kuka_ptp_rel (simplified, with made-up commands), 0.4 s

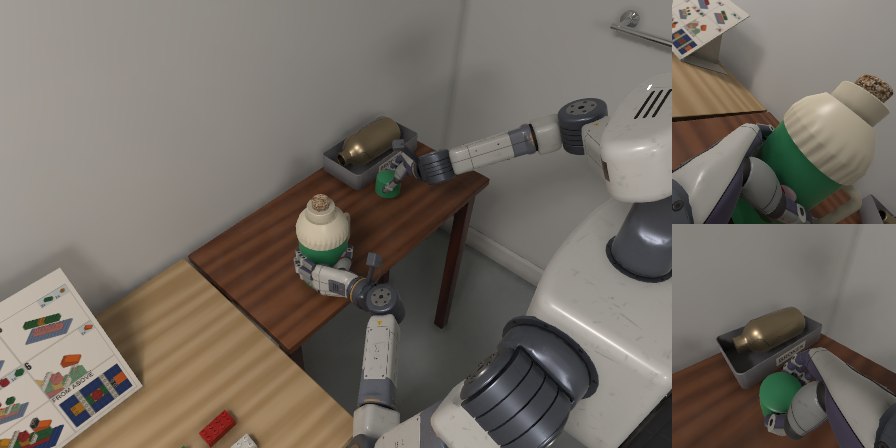R joints 73 47 -98 90 24 -59 141, 687 -284 66, 49 31 -82, 53 -85 0, 55, tips 16 10 125, 21 80 126, 4 81 125, -12 76 121, -28 102 104. L joints 21 18 -53 97 -46 -56 156, 614 28 86, 77 -58 -25, -61 -79 -3, 96, tips 18 13 123, 23 -109 122, 5 -108 125, -11 -107 121, -28 -102 104. Torso joints 669. Base. Camera 7 562 1010, 51 -48 -72, -71 -71 -3

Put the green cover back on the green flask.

R: PTP_REL {A1 8.58, A2 2.64, A3 1.98, A4 7.23, A5 8.44, A6 -6.17, A7 -7.04}
R: GRIP(40.4)
R: SET_middle({middle_x -0.2, middle_y 1.5, middle_z 0.2})
R: SET_ring({ring_x -0.6, ring_y -1.4, ring_z -0.3})
R: SET_little({little_x -0.2, little_y -2.1, little_z 0.7})
L: PTP_REL {A1 0.03, A2 0.01, A3 0.02, A4 0.06, A5 0.10, A6 -0.03, A7 -0.09}
L: GRIP(91.1)
